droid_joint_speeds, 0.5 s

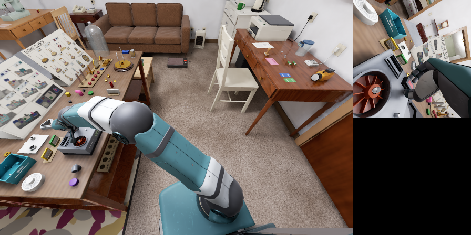R joints -52 45 74 12 -30, 518 589 82, 40 2 -92, 24 96 13, 28, tips 13 27 124, 21 70 125, 3 71 125. Torso joints 485. Base. Head -13 51. Camera 14 156 652, 62 -14 -77, -23 -97 0

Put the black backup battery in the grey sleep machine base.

[0.00, -0.02, 0.00, 0.02, 0.00, 0.61, 0.003, -0.005, 0.001, 0.000, -0.003, 0.000, 0.002, -0.004, 0.000, 0.000, 0.000, 0.000, 0.000, 0.00, 0.00]
